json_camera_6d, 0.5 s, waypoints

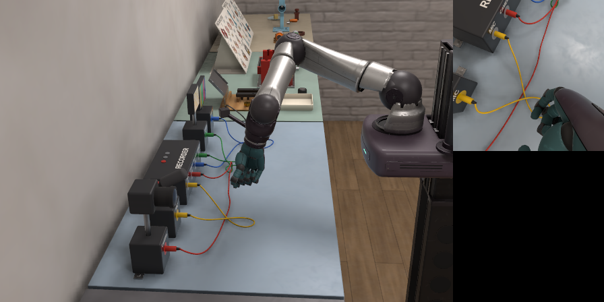R 18 100 1502, -38 91 -15, 11 21 97, 24, tips 16 19 106, 16 74 108, 7 43 75, -10 40 66, -21 39 60. Base. Camera 864, -4 -90 -42
{"arm": {"position": [0.018, 0.100, 1.502], "rotation": [-0.919, -0.350, 0.183, 0.114, 0.211, 0.971], "gripper": 0.024, "thumb": [0.016, 0.019, 0.106], "index": [0.016, 0.074, 0.108], "middle": [0.007, 0.043, 0.075], "ring": [-0.010, 0.040, 0.066], "little": [-0.021, 0.039, 0.060]}, "base": [0.000, 0.000, 0.000]}

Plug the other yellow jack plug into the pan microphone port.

{"done": true}
